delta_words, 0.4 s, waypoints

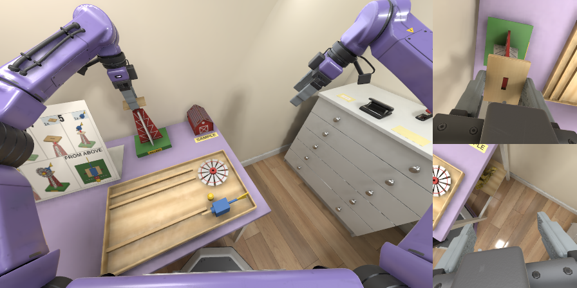R 274 248 451, -39 90 19, 44 0 90, 94. L -304 287 468, -1 100 1, 42 1 -91, 55. Base. Camera 515, 0 74 67, 100 0 0

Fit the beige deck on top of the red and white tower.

L down 16 near 1 tipaway 0 close 10 B500500500
